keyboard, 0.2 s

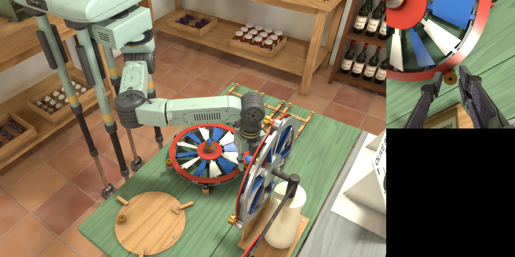R 141 835 693, 1 100 0, 93 -1 35, 31. Base. Camera 907, -3 69 72, 100 5 0

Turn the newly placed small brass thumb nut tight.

> q23
